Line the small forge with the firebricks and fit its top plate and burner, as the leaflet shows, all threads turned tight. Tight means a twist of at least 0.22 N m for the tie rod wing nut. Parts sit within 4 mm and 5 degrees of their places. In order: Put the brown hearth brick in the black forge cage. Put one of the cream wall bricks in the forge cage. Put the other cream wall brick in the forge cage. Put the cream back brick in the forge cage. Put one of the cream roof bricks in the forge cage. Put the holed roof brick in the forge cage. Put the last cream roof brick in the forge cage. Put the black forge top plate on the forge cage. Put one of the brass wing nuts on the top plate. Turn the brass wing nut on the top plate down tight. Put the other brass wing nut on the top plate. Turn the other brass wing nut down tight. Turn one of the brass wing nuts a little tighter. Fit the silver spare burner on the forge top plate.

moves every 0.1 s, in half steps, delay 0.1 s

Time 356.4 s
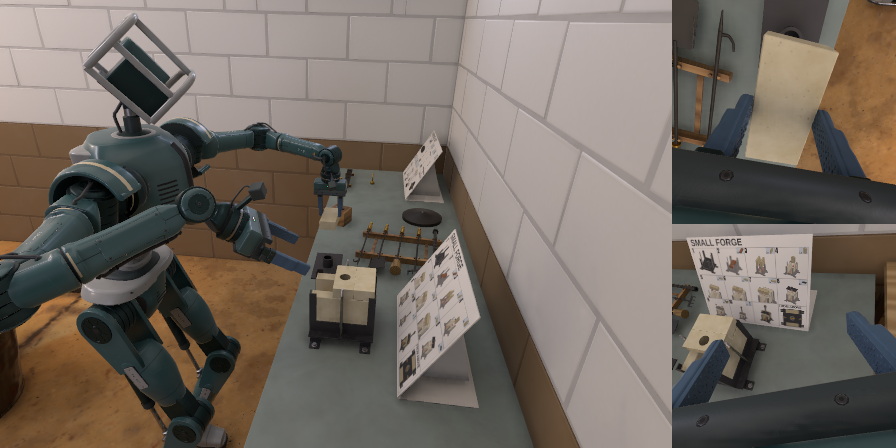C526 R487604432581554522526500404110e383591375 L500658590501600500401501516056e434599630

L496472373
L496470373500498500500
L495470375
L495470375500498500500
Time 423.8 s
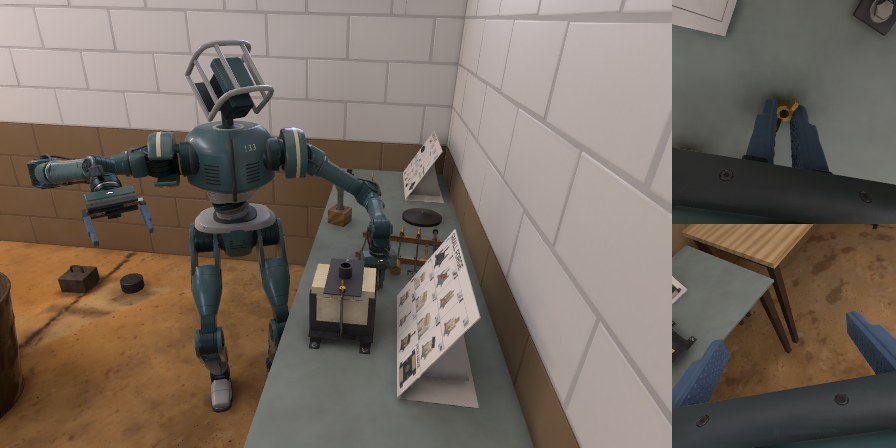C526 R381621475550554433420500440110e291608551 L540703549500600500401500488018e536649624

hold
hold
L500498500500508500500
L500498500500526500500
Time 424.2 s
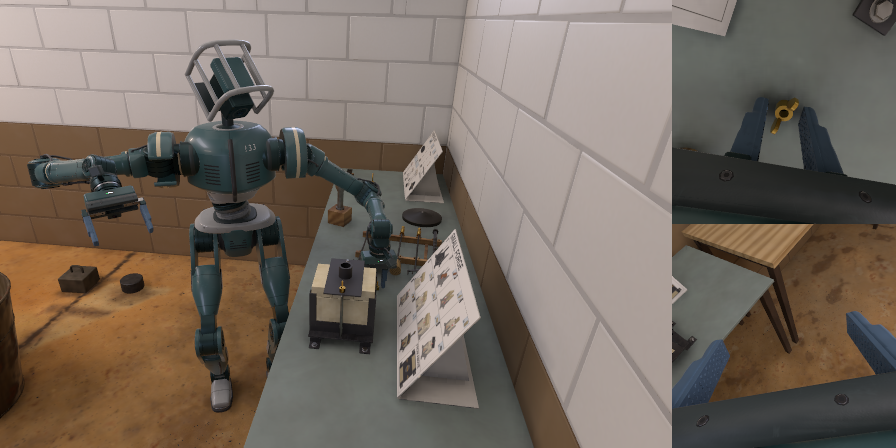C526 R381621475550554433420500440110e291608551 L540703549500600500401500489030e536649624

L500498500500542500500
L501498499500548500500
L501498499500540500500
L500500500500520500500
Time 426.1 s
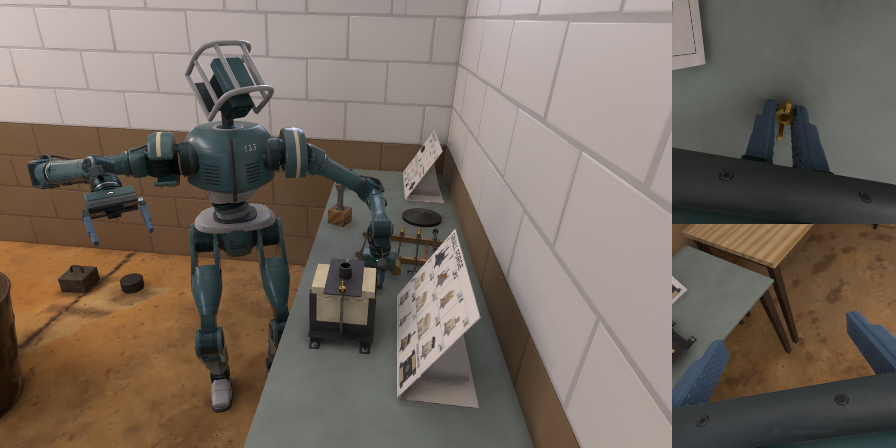C526 R381621475550554433420500440110e291608551 L540702549499600501403499525015e539645623

L500460500
L500472500
hold
L499496499
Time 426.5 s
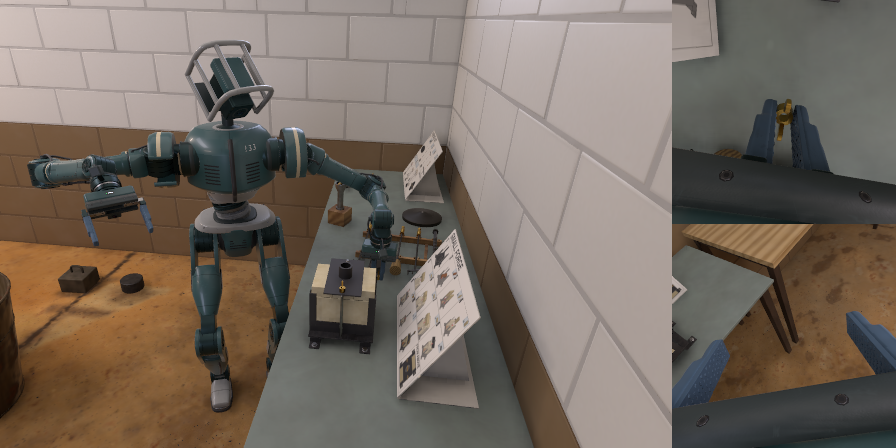C526 R381621475550554433420500440110e291608551 L540694549499600501403499525015e540643623

hold
L500500500
L500496500500496500500
L496478496500478500500
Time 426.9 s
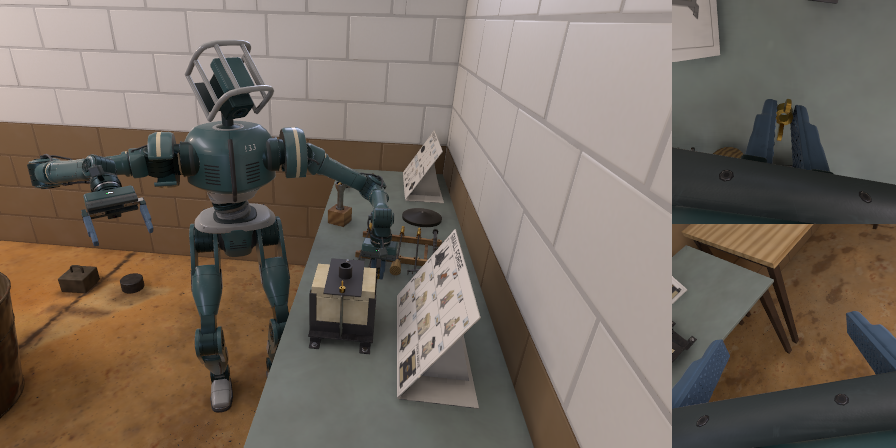C526 R381621475550554433420500440110e291608551 L540693549499600501403499525015e540643623

L493458490500458500500
L489440486500440500500e516472485
L485428484499428499500e524450482
L483422483499422499500e524444479
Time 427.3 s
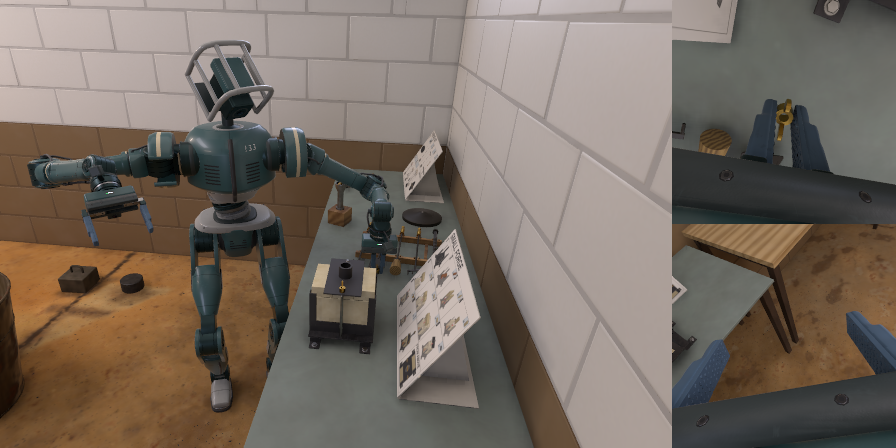C526 R381621475550555433420500440110e291608551 L539685547499600501400499498015e541641621

L481422480499420501500e520446475
L476426476499420501500e516454468
L472432471500420500500e512464461
L465438464500420500500e506474449
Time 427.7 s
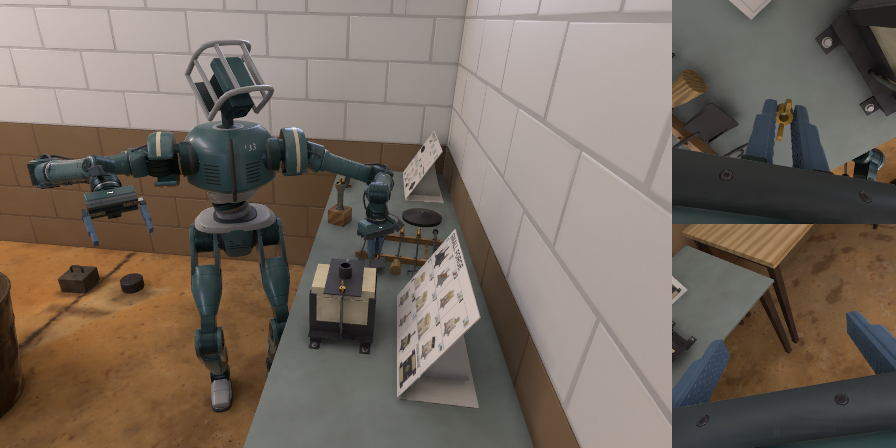C526 R381620475550554433420500440110e291608551 L535669543499600500417499444015e546629616

L460440458500420500500e502476439
L457442455500420500500e501470438
L458444457500420500500e498464438
L458454457500420500500e495464441
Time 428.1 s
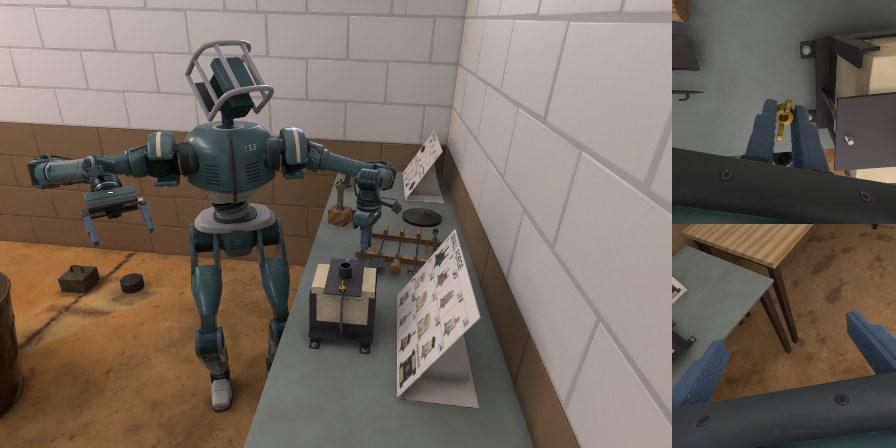C526 R381621475550554433420500440110e291608551 L527657535500600500462500408015e547624604

L460470458500420500500e495458449
L464496463500428500500e494472459
L469518468500438500500e492494469
L476526476500456500500e492510477
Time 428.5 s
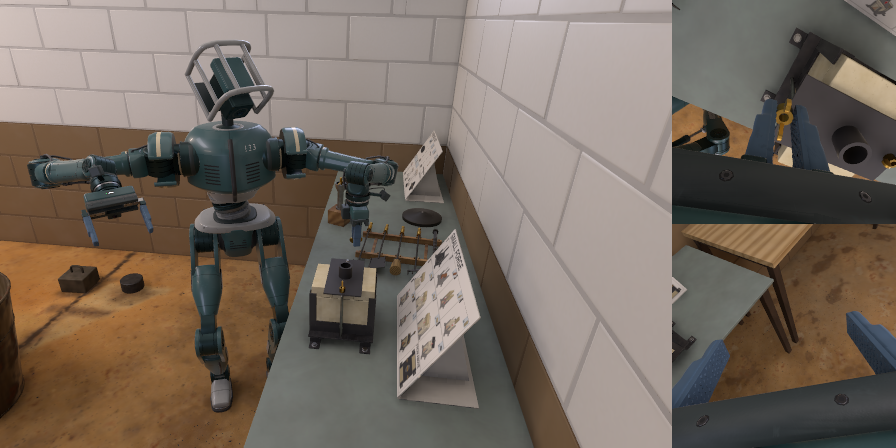C526 R381621475550555433420500440110e291608551 L518650526500600501517501401015e546616592

L485520484499470499500
L493510493
L497504497499496501500
hold
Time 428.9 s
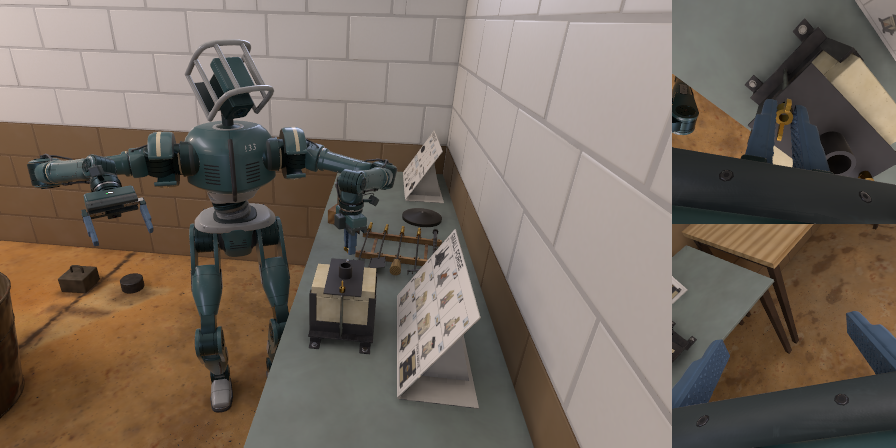C526 R381621475550554433420500440110e291608551 L515655523500600501540501408015e544618589

hold
L496510496
L492518491501502501500
L493520493
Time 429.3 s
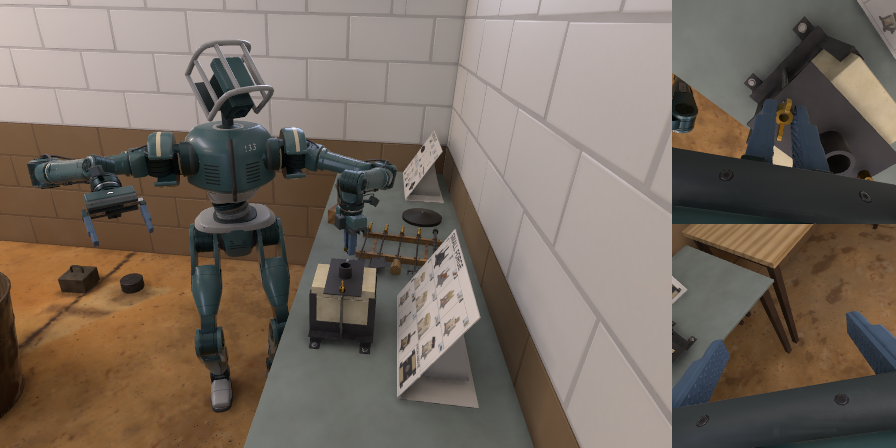C526 R381621475550554433420500440110e291608551 L514655522499600501540501408015e544618589

L497516497
L499510499499500501500
hold
hold
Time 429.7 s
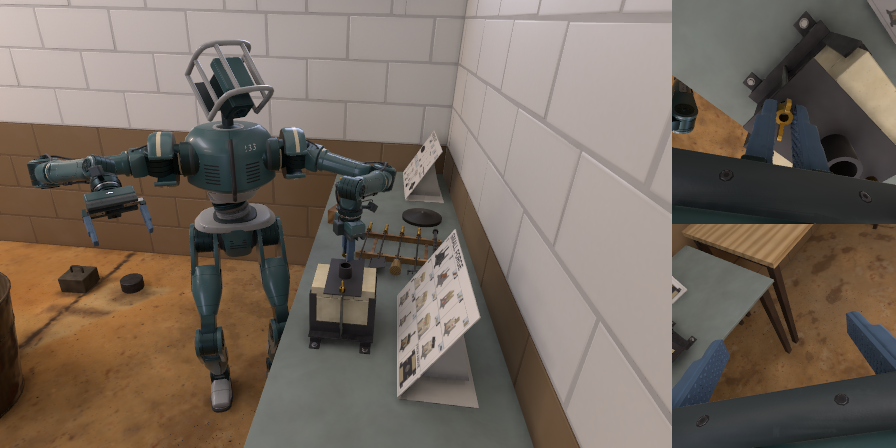C526 R381621475550554433420500440110e290608551 L513659521498600501540502408015e544619588

hold
L499502501
L499504501
L500508500501502501500
L500508500
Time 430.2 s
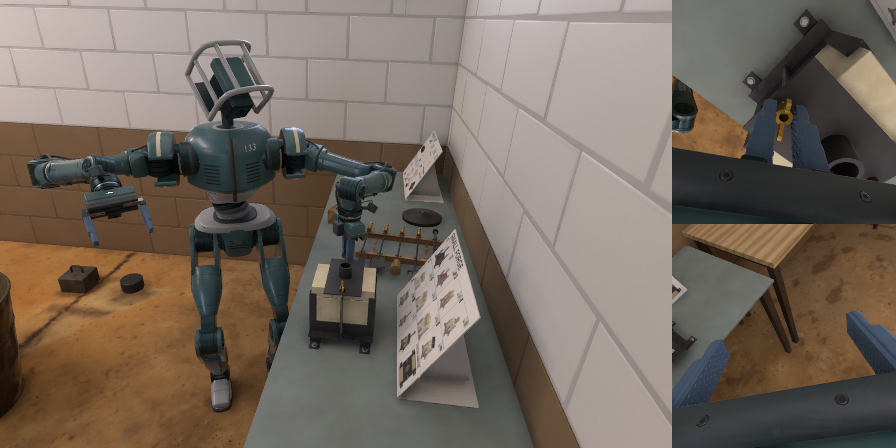C526 R381621475550554433420500440110e290608551 L513659521498600501539501408015e544620588

L500508500500500500500
L499508501
L500500500
hold
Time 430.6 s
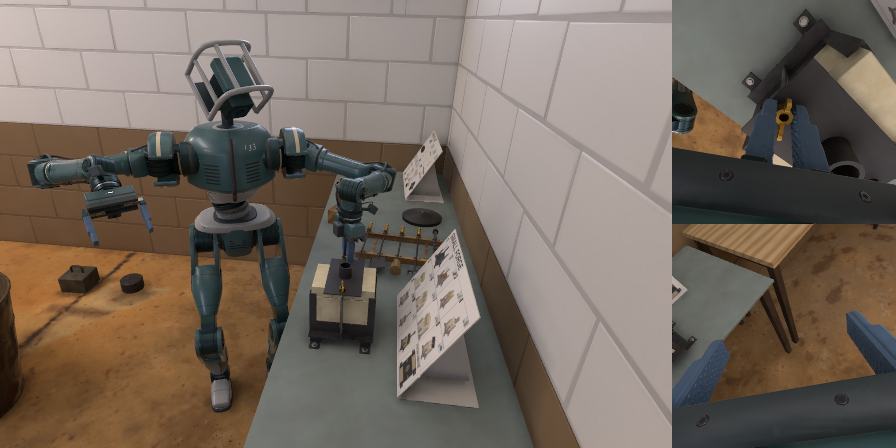C526 R381620475550554433420500440110e291608551 L513660521498600500539501408015e544620588

hold
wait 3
L499500501500542500500
L499500501500582500500
L499500501499598501500
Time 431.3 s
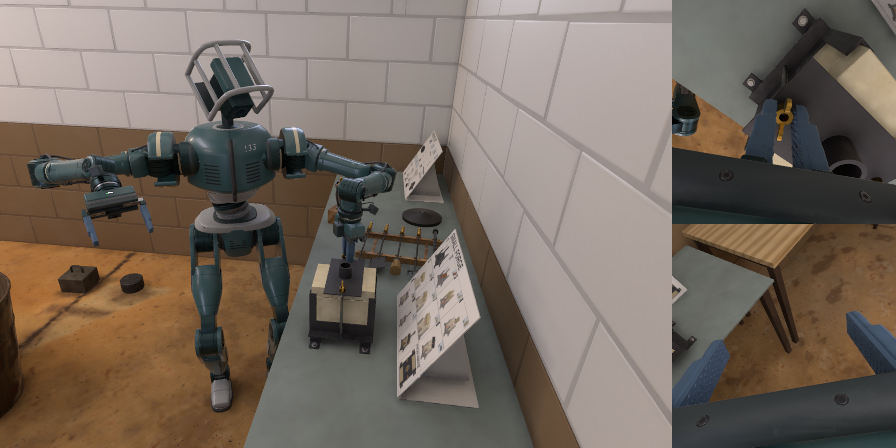C526 R381621475550554433420500440110e290608551 L513660521498600501529501404015e544620588

L499500501500600503500
L499500501499602501500
L499500501499602501500
L499500501499602501500
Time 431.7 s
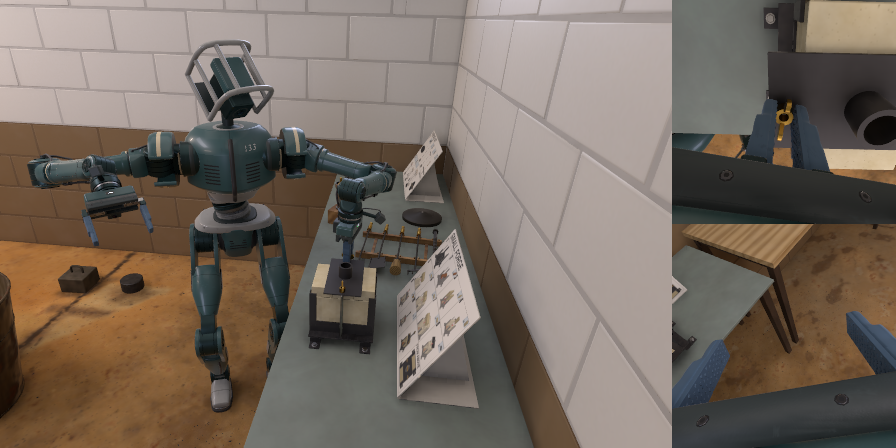C526 R381621475550555433420500440110e290608551 L513660521498600501458500409015e544620588

L499500501499600501500
L499500501499600501500
L499500501499602501500
L499500501499602501500
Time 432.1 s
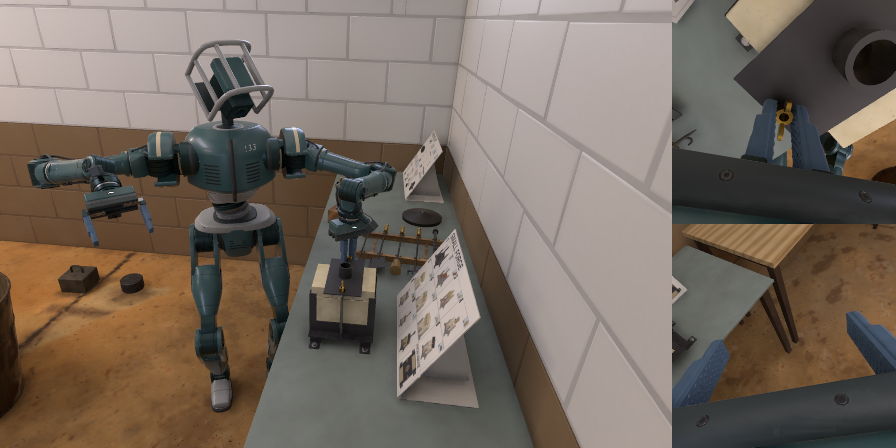C526 R381621475550554433420500440110e290608551 L513660521498600501408499460015e544619588

L499500501499594501500
L499498501501560501500
L499498501501524501500
hold
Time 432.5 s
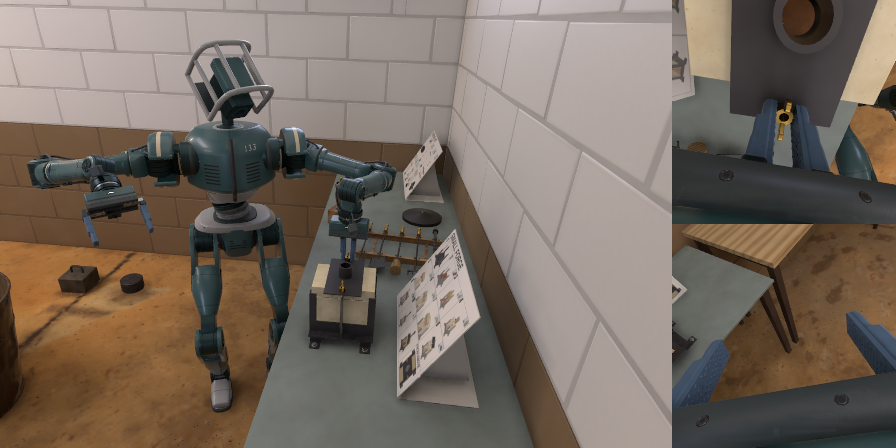C526 R381621475550555433420500440110e290608551 L513660521498600501402498521015e544619588

L499496501
hold
L499494501
hold
hold
L500498500
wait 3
L499500501500500500517
hold
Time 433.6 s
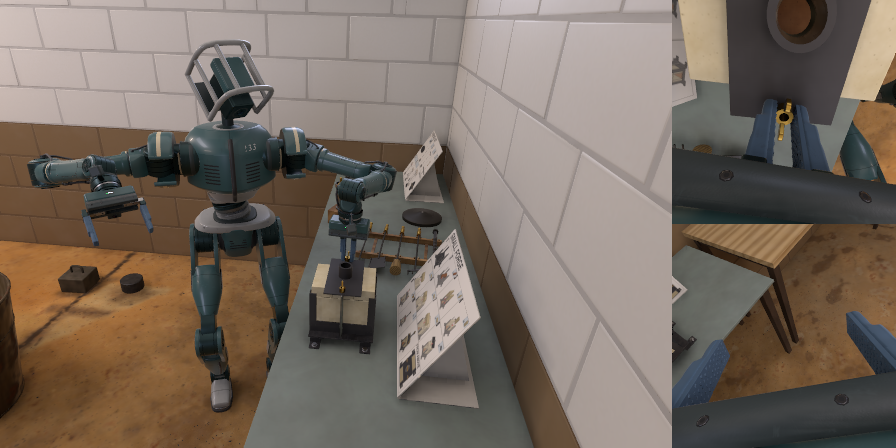C526 R381621475550554433420500440110e290608551 L513660521498600502403498523015e544619588

hold
hold
L500496497
L494486494
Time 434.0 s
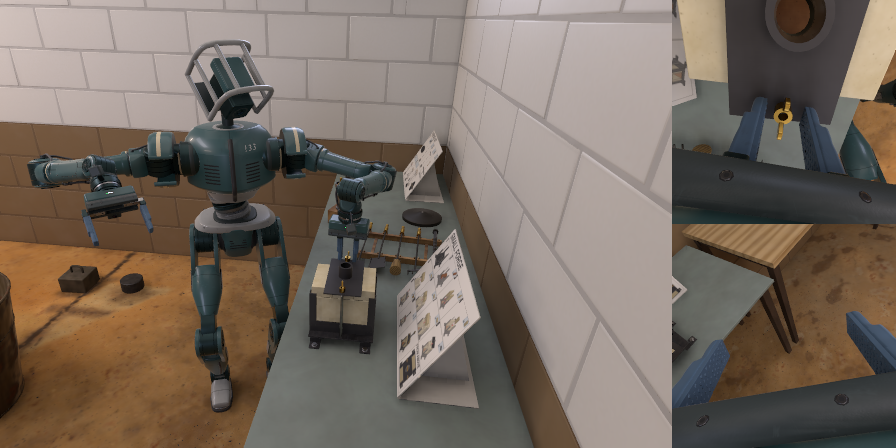C526 R381621475550554433420500440110e290608551 L513660521498600502403498523032e544619588

L487480487
L479486481
L473496478
L470500487
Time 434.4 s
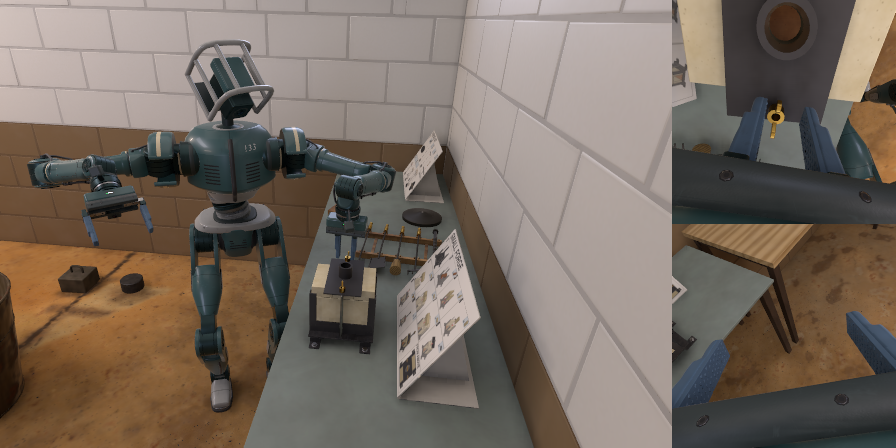C526 R381621475550554433420500440110e290608551 L511657519498600502403498523032e542619584

L473500501
L474500517
L481500529
L495500538
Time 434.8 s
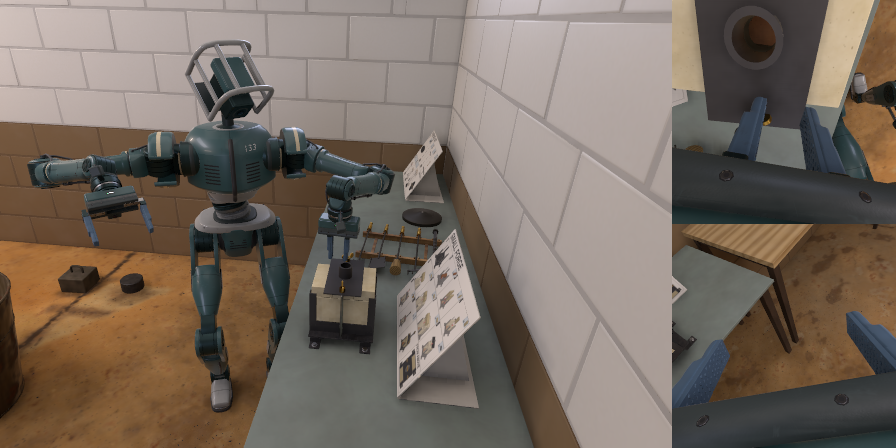C526 R381621475550555433420500440110e291608551 L505657518498600501403498523033e541619582

L505500540
L516502540
L525500529
L530500513
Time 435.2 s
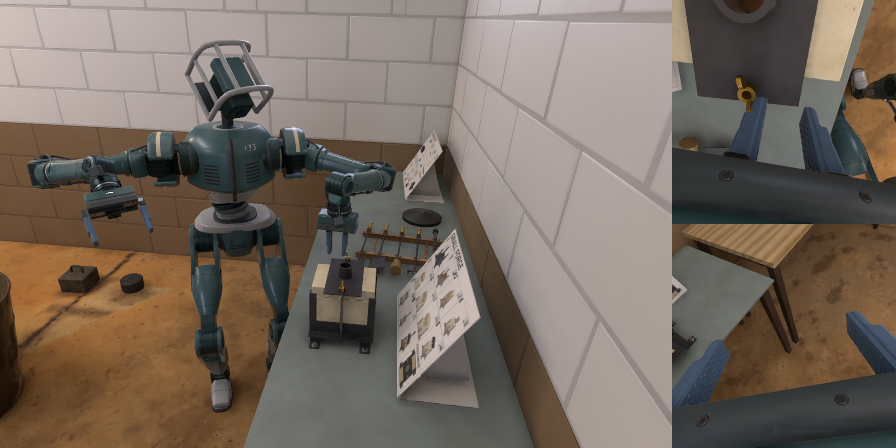C526 R381621475550554433420500440110e290608551 L506657526498600501403498523032e544619588

L527502499500500500500
L524502485
L517502472
L508502462
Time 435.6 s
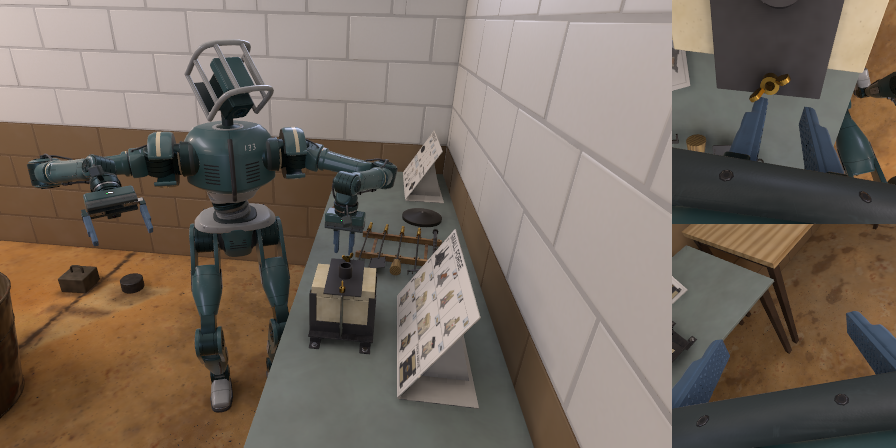C526 R381620475550554433420500440110e290608551 L511657526498600501403497523031e545618591

L496500459
L481500460
L474500470
L472500485
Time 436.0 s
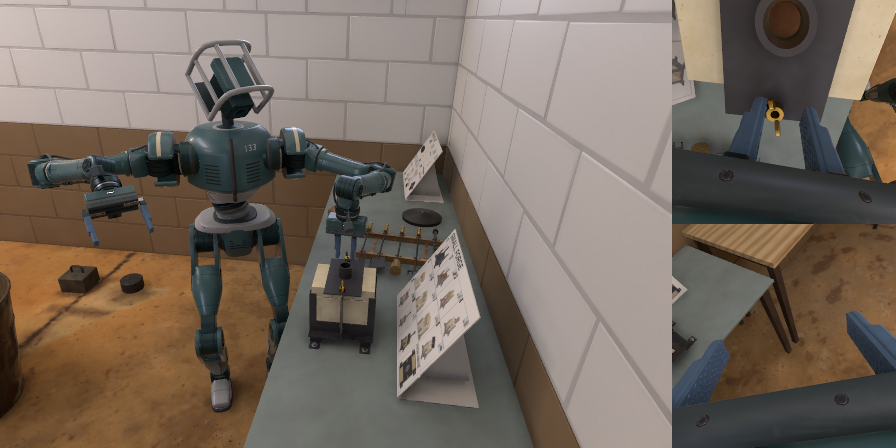C526 R381621475550555433420500440110e291608551 L510658519498600502403497523032e542619584

L475498502
L474500517
L481500529
L494500540
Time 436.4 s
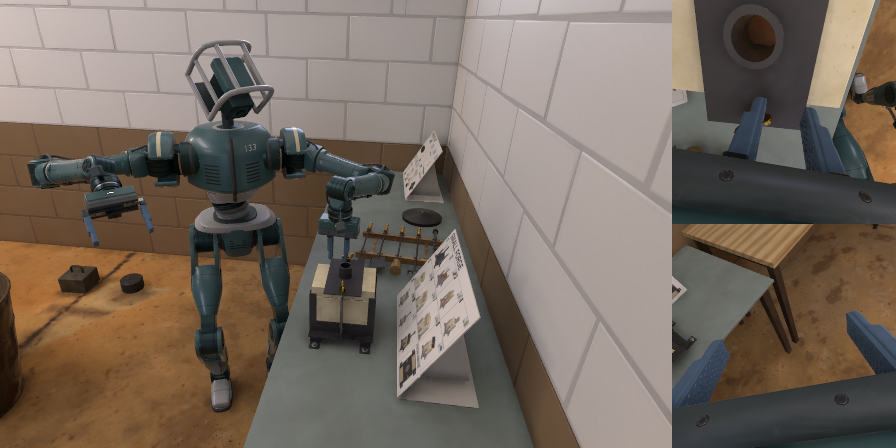C526 R381621475550555433420500440110e291608551 L505658518498600501403498523033e541620582

L506500541
L518500538
L524500527
L528502512
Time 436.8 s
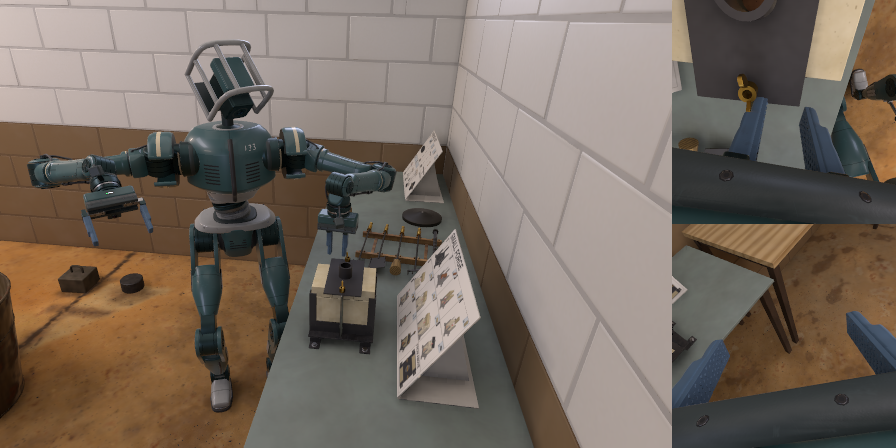C526 R381621475550554433420500440110e290608551 L506658526498600501403498523032e544619589

L528502498
L526502483
L519502476
hold
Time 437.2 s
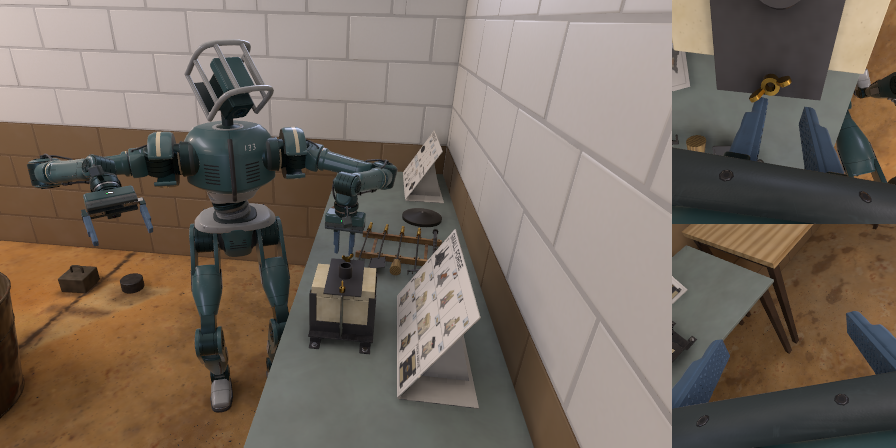C526 R381621475550554433420500440110e290608551 L511658526498600501403497523031e545619591

L503500494
hold
hold
hold
L496500482
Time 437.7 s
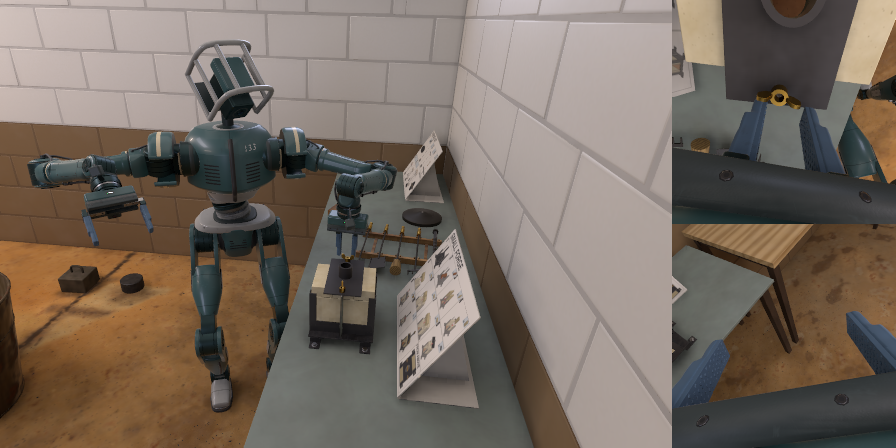C526 R381621475550554433420500440110e291608551 L512658524498600501403498523032e544619590

L492500466
L484500460
L478500469
L473500484
